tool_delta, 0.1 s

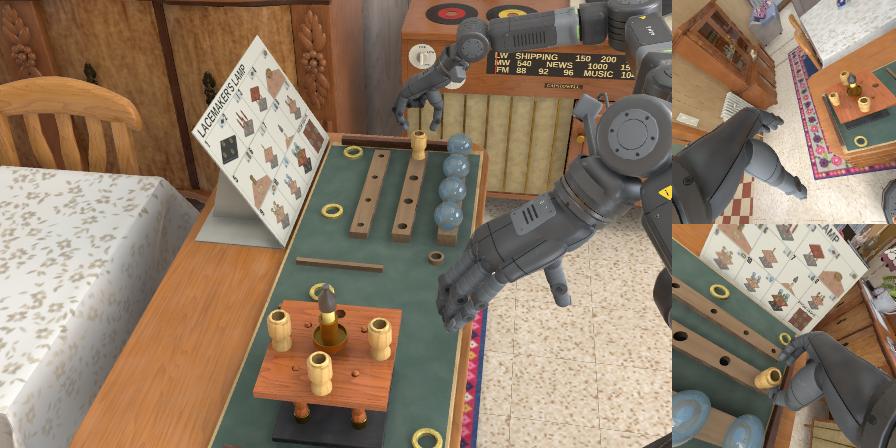R 130 877 1469, 0 100 0, -98 0 22, 44, tips 15 17 124, 24 76 125, 6 77 125, -10 41 66, -22 39 60. L 142 561 582, 0 100 0, 100 0 4, 96, tips 15 12 123, 21 -106 124, 4 -106 125, -13 -107 122, -28 -104 102. Base. Camera 994, -4 61 79, 100 6 0

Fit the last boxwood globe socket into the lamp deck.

R500500516500500500499t500500500i500500500r500500500l500500500 L500500500500500500500 B500500500
